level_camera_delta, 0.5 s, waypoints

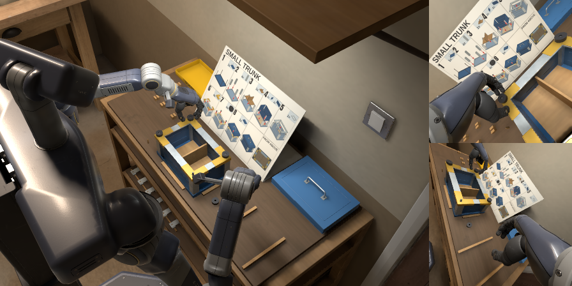R 65 1004 665, 0 100 0, 25 0 97, 34, tips 15 22 124, 23 71 126, 7 72 125, -10 40 66, -21 39 59. L -91 1084 1055, -1 100 0, -93 -1 -36, 34, tips 16 -23 124, 23 -72 126, 6 -72 125, -10 -40 61, -21 -39 55. Base. Camera 1222, 0 76 65, 100 0 0

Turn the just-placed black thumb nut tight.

R500500500500500500501t500500501r500500499l499500499 L502500499501421499491t499495500i501507499m500503500r500499506l500500505 B500500500
